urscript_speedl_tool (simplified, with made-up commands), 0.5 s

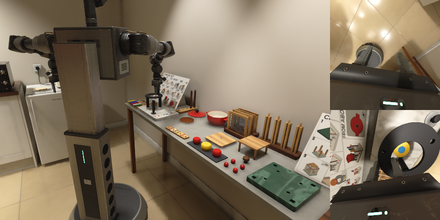R -67 442 1692, 0 100 0, -47 1 -88, 33. L -871 395 1609, 0 100 0, 51 0 86, 68. Base. Camera 587, 0 33 94, 100 0 0

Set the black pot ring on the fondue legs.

right: speedl(in_tool([-0.002, 0.001, 0.004, -0.01, 0.00, 0.00]), a=5)
right: rq_move(255)
left: speedl(in_tool([0.000, 0.000, 0.000, 0.00, 0.00, 0.00]), a=5)
left: rq_move(96)
set_base([0.000, 0.000, 0.000])
